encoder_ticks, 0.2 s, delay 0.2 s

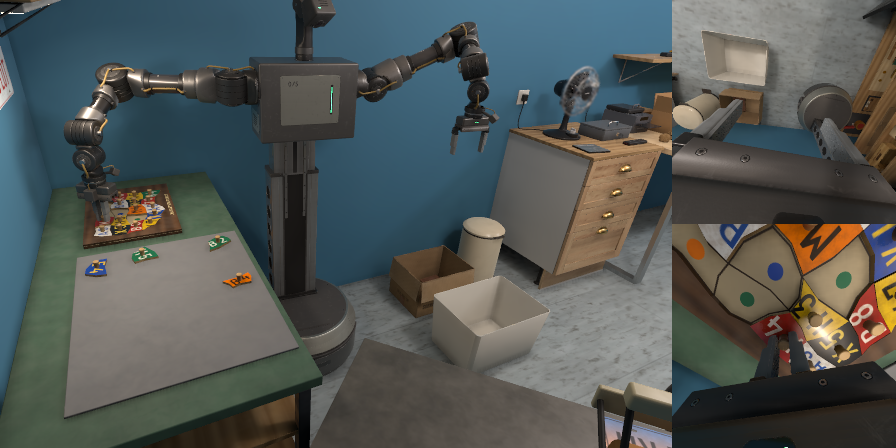R joints 84 113 -113 94 -61 0 97, 126 -716 39, 0 0 -100, 45 89 0, 15. L joints -13 118 6 120 -69 19 129, 360 522 257, 0 0 -100, 0 -100 0, 110. Torso joints 792. Base. Camera 1589 -471 718, -82 33 -46, 35 93 4
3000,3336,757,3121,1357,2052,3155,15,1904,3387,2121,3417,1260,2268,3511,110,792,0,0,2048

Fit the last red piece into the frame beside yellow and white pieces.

3003,3328,738,3112,1373,2054,3154,9,1903,3388,2122,3418,1260,2268,3513,110,792,0,0,2048
